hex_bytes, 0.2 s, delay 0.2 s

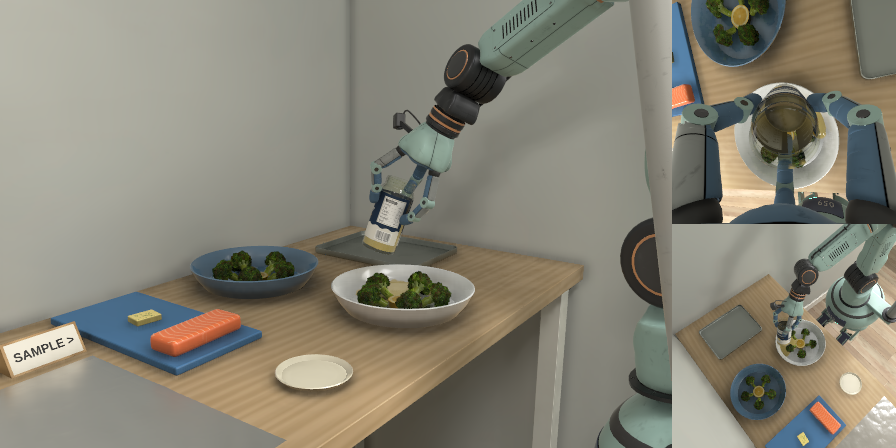R 96 228 1129, -48 86 17, 87 46 17, 53, tips 0 -33 146, 29 18 146, -31 20 146. Base. Camera 1238, 0 23 97, 100 1 0

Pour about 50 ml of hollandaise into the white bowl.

8669A476E68B86F8ECBAF800800800800800800800800800800800800
